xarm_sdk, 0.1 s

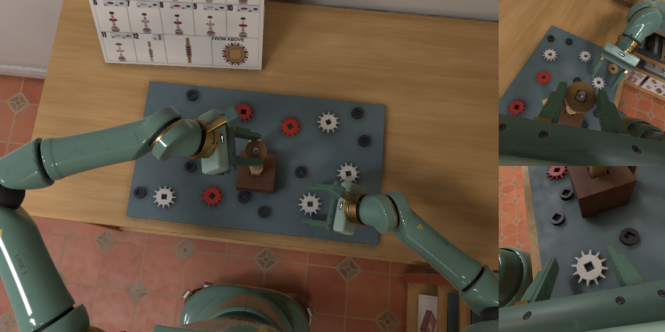R 434 -126 51, 7 70 -71, 100 -9 2, 70. L 498 15 257, 15 -69 -71, -98 -22 1, 43. Base. Camera 274 -21 1125, 21 5 -98, 13 -99 -2
right.set_servo_cartesian([433.9, -125.7, 50.7, 178.4, -44.5, 86.1])
right.set_gripper_position(541)
left.set_servo_cartesian([497.6, 15.2, 256.6, 179.0, -44.7, -76.7])
left.set_gripper_position(331)
base.move(0.0, 0.0, 0.0)

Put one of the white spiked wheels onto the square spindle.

right.set_servo_cartesian([436.6, -127.5, 46.2, 178.4, -44.5, 86.1])
left.set_servo_cartesian([498.2, 15.2, 246.1, 179.0, -44.7, -76.7])
left.set_gripper_position(254)
